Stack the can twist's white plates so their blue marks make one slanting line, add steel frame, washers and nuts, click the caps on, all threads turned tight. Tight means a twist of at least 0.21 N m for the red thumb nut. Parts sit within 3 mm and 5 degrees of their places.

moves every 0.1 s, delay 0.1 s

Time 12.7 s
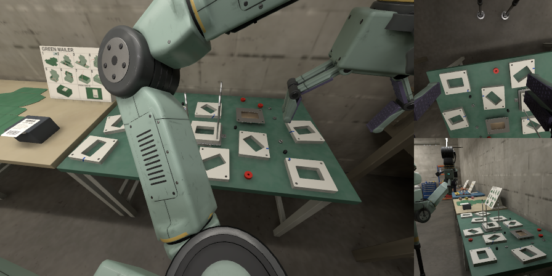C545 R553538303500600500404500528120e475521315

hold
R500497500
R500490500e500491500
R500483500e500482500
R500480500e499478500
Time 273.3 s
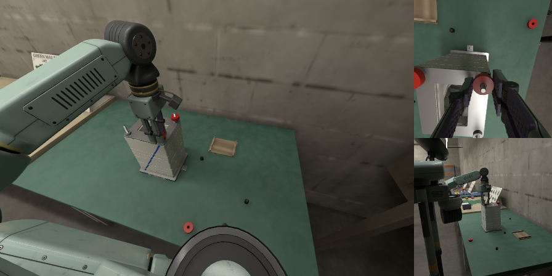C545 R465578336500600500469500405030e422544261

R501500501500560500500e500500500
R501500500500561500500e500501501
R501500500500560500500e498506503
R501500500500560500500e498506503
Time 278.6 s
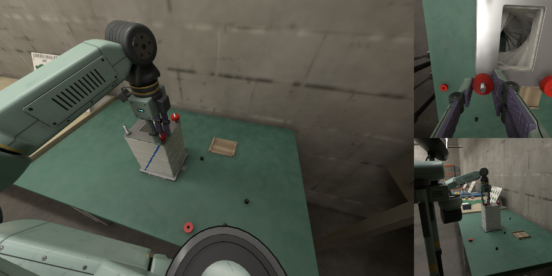C545 R466578336500600500535500593029e422544261

R499500500500561500500e500499499
R499500500500560500500e501498499
R499500501500561500500e500501500
R499500501500561500500e500500501
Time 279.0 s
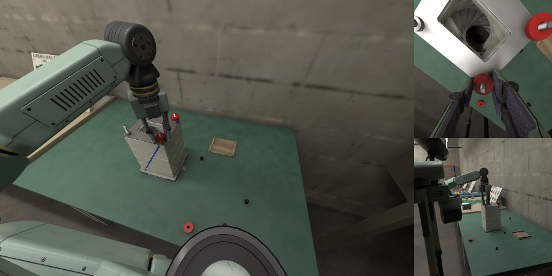C545 R465578335500600500595500533029e422543261

R499500501500560500500e501497499
R499500501500560500500e500499500
R500500501500560500500e500501501
R500500501500560500500e501498500
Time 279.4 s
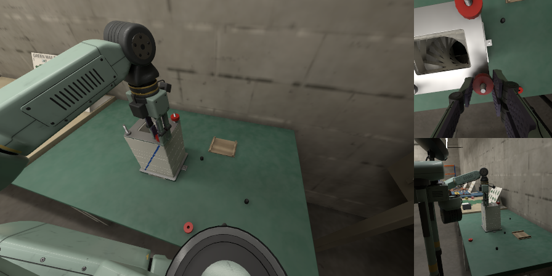C545 R465578336500600500585500447029e422543261

R500500501500561500500e501498500
R500500501500563500500e499502502
R500500502500562500500e499502502
R501500501500560500500e499504504
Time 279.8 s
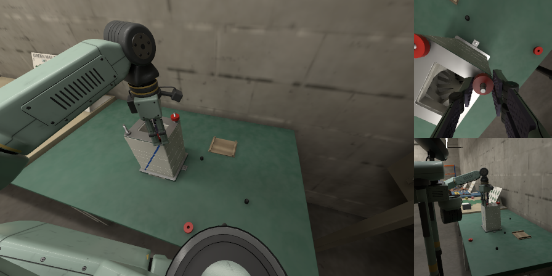C545 R465578336500600500516500401030e422543261

R500500501500547500500e500499500
R499500501501535500500e501498499
R499500502501524500500
R499500502501517501500
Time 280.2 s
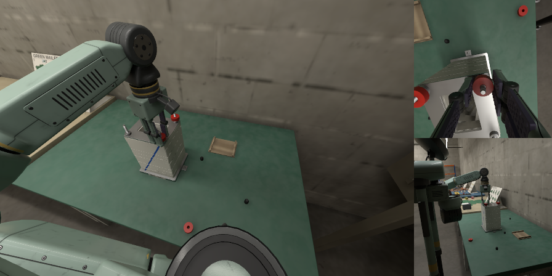C545 R465578336500600499449500414030e422543261

R499500502501512500500
R499500502500509500500
R499500502500506500500
hold
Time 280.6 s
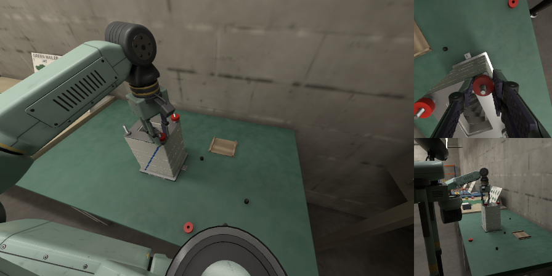C545 R465578336500600500436500423030e422545262

hold
R499500502501502501510
R499500502501501501509
hold
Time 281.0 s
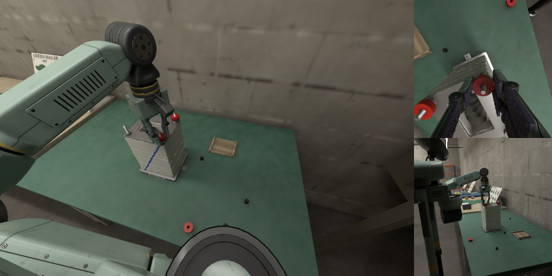C545 R465578336500600500434500425031e422545262

hold
hold
hold
hold
R500494500
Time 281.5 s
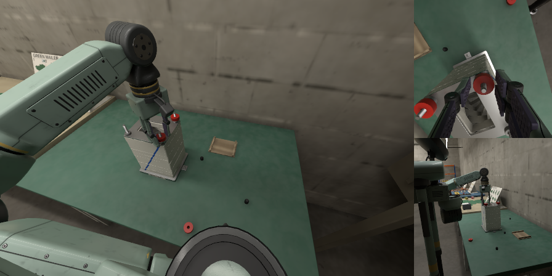C545 R465578336500600500433500425039e422545262

R500488500
R501479500
R501475499
R500477500
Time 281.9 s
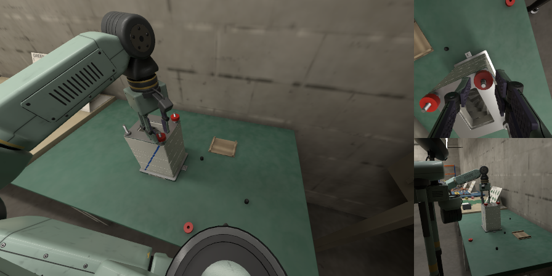C545 R465573336500600500434500425039e423543263

R500485500
R500493500
hold
hold
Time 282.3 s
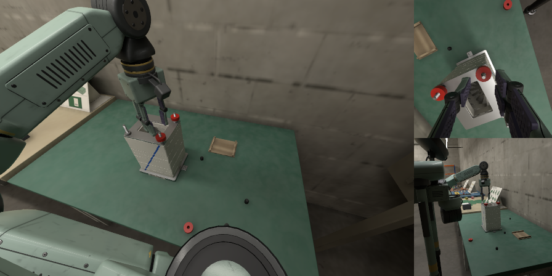C545 R465566336500600500433500425039e424540264

hold
B497498503
B487493512
R500499499 B474486525
B461478536
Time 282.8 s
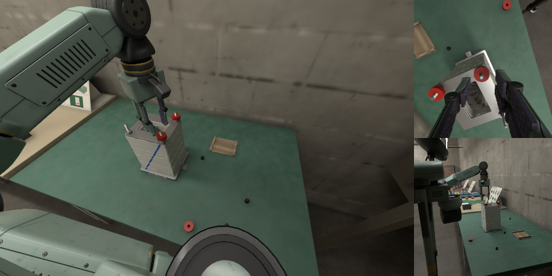C546 R465566336500600500433500425039e424540263

B453473544
B449471548
B450471548
B455474543
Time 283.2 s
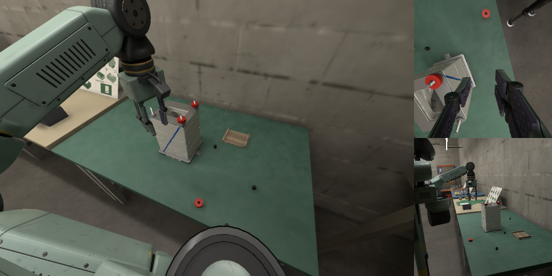C545 R465566336500600500434500425039e424540264

B463479536
B474486525
B488493512
hold
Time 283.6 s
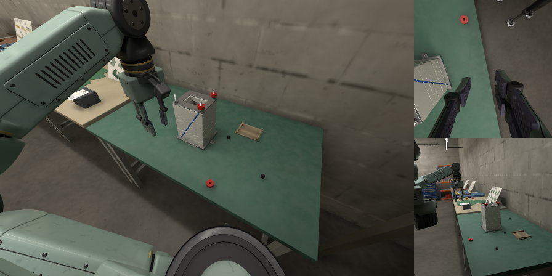C545 R465566336500600501434500425039e424540264

R500502503499500500500
hold
hold
hold
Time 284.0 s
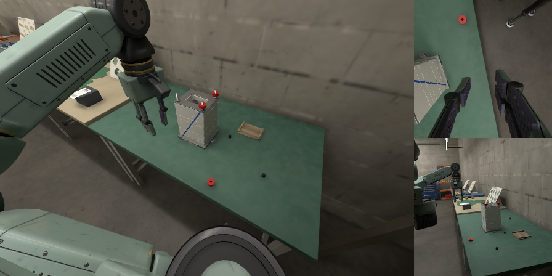C545 R465566336500600500434500425039e424540264

hold
R504506499500495500500
R509513498500489500500
R517524496500480500500
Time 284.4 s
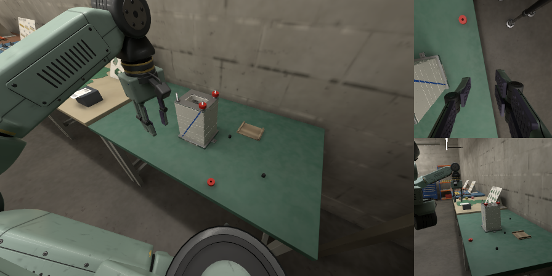C545 R466567336500600500436500423039e424540264

R525534495500472500500
R530540494500466500500e498506503
R532544493500463499500e498507506
R532545493501463499500e500503507
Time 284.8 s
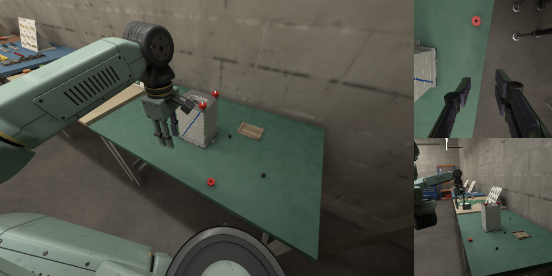C545 R475580334499600500469499405039e424540263

R531544493501463499500e499508512
R533545493500462499500e500510519
R532544493500462499500e500515524
R533544493500462500500e502509525
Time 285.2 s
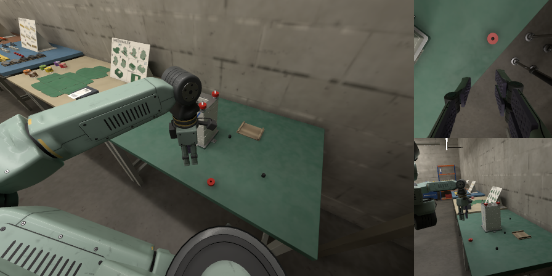C545 R489599331500600500523500403039e424543269

R531543494501464499500e508502525
R527541494501468499500e509503525
R522537495500474499500e504518526
R514529497500484499500e500522519
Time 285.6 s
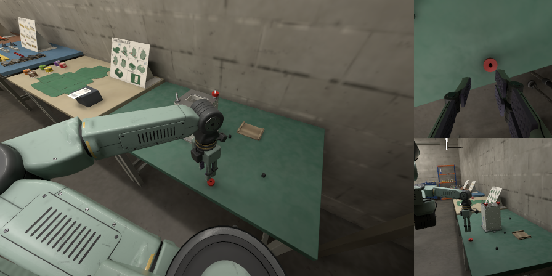C545 R502618328500600500568500427039e426545280

R505517499501493500500e499513508
R501507499501498500500
hold
hold
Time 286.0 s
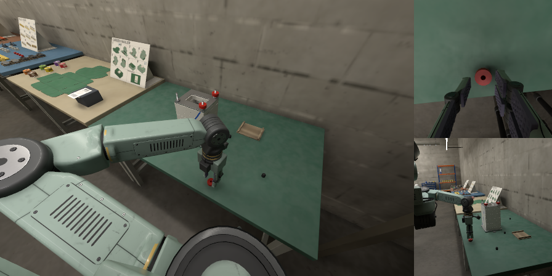C545 R505627327500600500579500438039e427551285

hold
hold
R500503501
R500507501
R500512500
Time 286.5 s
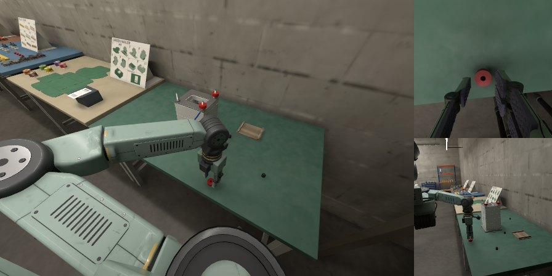C545 R506628327500600500579500438039e427551285

R499516500
R500514500
R500509500
R500504500
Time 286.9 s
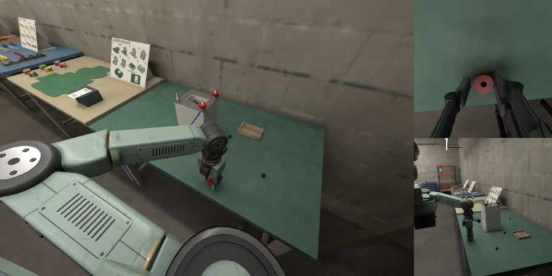C545 R505633327500600500578500438039e427554287

R500502500
hold
hold
R500499500500500500461
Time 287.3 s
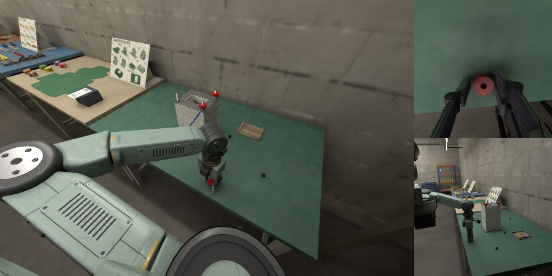C545 R505634328500600500578500438039e427554287

hold
R500500500
hold
hold
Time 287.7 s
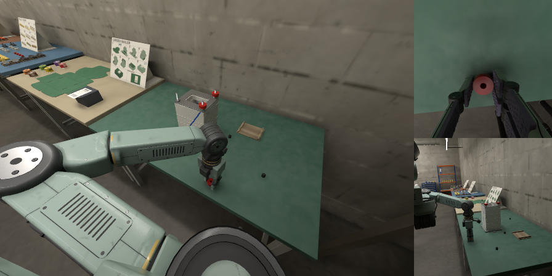C545 R505634328500600500579500438030e427554287

hold
hold
hold
R500496500
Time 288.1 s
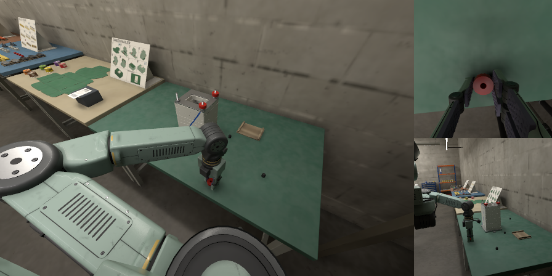C545 R505634328500600500578500438030e427554287

R500490500500499500500
R500477500500494500500
R500464500500487500500
R500453500500476500500
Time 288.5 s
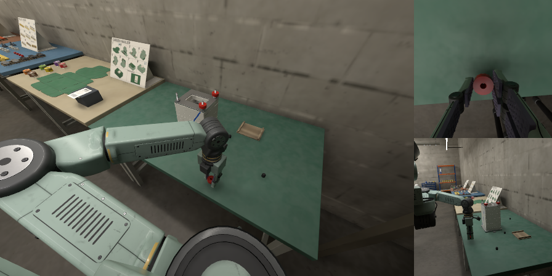C545 R506627327500600501582500443030e427551286

R500444500499467500500e501483490
R500440500499462500500e501490494
R500440501499460500500e502490496
R500441501499460500500e504488499
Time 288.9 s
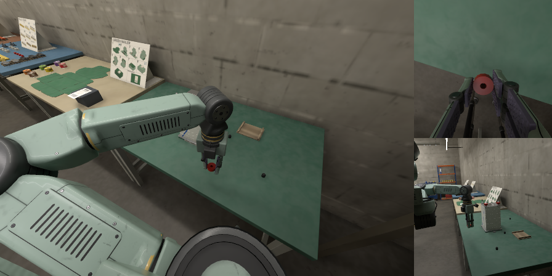C545 R505604327500600501599500487030e427544281

R500441501499460500500e506484499
R498445504499460500500e508485503
R496451509500460500500e507494510
R492459517500460500500e507498514
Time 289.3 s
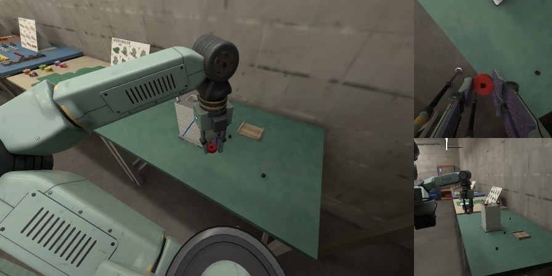C545 R505579329500600500590500544030e430538281

R489467525499460500500e508496514
R484475533499459500500e509497515
R482483539500460501500e509498515
R478491547501460501500e509500517
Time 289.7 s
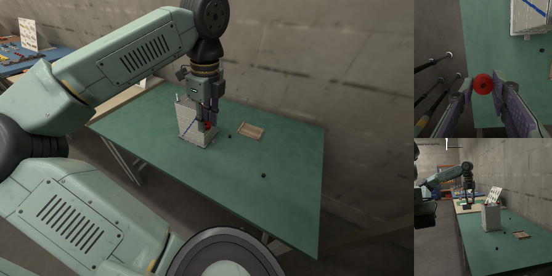C545 R499566340501600499551500586030e433537286

R475497553501460501500e511496515
R474500554501461500500e513492514
R474500555501460501500
R474500556501460501500
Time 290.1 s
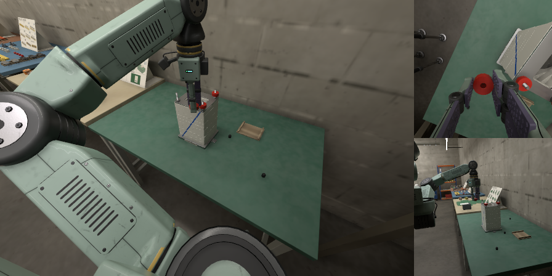C545 R489564362501600499495501600030e438535293

R474501555501461501500
R473501556502460501500
R474501555502460501500
R476500551502463501500
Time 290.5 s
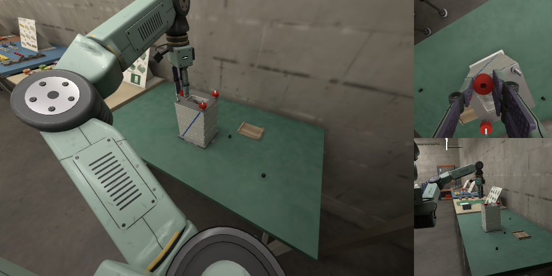C545 R479565384501600499441502581030e447532303

R479500545501468501500
R487501527501481501500
hold
hold
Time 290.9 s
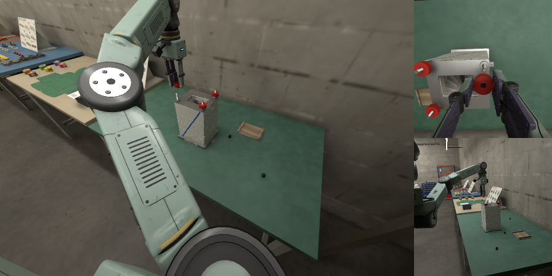C545 R472565399501600499416501554030e460534315

R499500500501500501500
hold
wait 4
R501500501
hold
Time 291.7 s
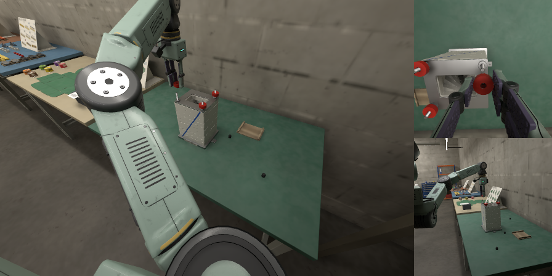C545 R472565399500600500416500554030e459533315

hold
hold
R499501498
R497502496
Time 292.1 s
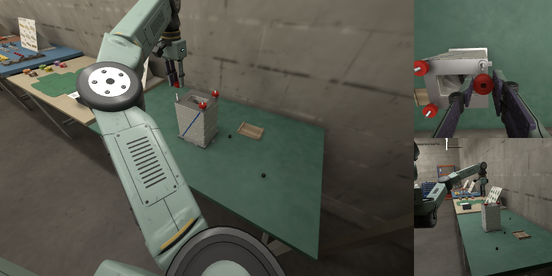C545 R472565400500600500416500554030e460533315

R496504494
R495507493
R497509494499500499500
R498510496
